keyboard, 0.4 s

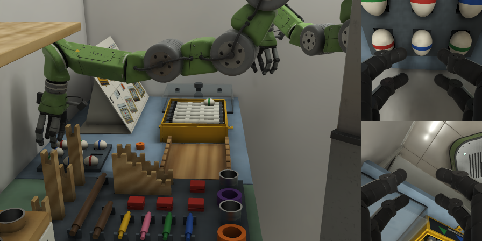R 315 374 1580, 0 100 0, 51 0 -86, 34, tips 18 -25 147, 18 25 147, -18 25 147, -18 -25 146. L -384 460 1112, -22 98 1, -4 0 -100, 35, tips 19 26 146, 18 -26 147, -18 -25 147, -18 25 146. Base. Camera 1363, -1 34 94, 100 2 0

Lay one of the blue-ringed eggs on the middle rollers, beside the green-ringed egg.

L> a1 f1
